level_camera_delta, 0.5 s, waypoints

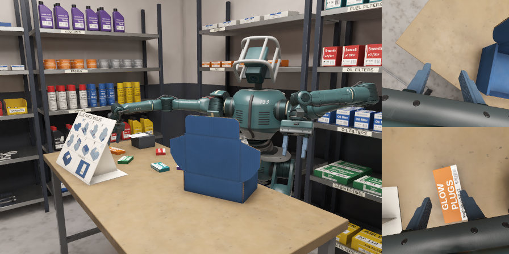R -464 437 1729, -24 95 20, 63 -1 77, 55. L 370 322 1061, -20 91 -37, -86 2 50, 55. Base. Camera 1303, 0 20 98, 100 1 0

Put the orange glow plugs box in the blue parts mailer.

R511506501500500500533 L500500500 B500500500
